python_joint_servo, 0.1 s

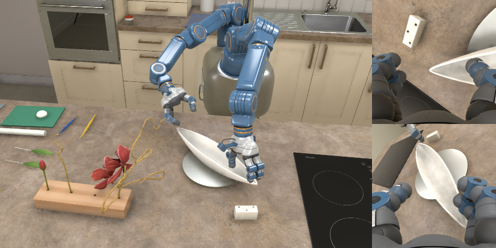R joints -47 103 24 24 34 54 33, 291 520 143, -47 80 -38, 80 20 -56, 60, tips 0 -42 116, 15 41 117, -15 40 117. L joints 97 40 31 63 -40 49 58, 105 815 126, -5 29 -96, 48 -84 -28, 87, tips 0 56 116, 15 -54 118, -15 -54 118. Torso joints 284. Camera 312 1634 871, -2 -82 -57, -100 2 1
right.servo_j([-0.816, 1.797, 0.424, 0.422, 0.596, 0.938, 0.569])
right.gripper.move(0.060)
right.move_thumb(0.000, -0.042, 0.116)
right.move_index(0.015, 0.041, 0.117)
right.move_middle(-0.015, 0.040, 0.117)
left.servo_j([1.698, 0.705, 0.545, 1.096, -0.690, 0.856, 1.020])
left.gripper.move(0.087)
left.move_thumb(0.000, 0.056, 0.116)
left.move_index(0.015, -0.054, 0.118)
left.move_middle(-0.015, -0.054, 0.118)
torso.move(0.284)

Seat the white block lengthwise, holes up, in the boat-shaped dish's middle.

right.servo_j([-0.811, 1.802, 0.433, 0.420, 0.609, 0.938, 0.593])
right.move_middle(-0.016, 0.041, 0.117)
left.servo_j([1.694, 0.726, 0.523, 1.060, -0.649, 0.823, 1.135])
left.gripper.move(0.088)
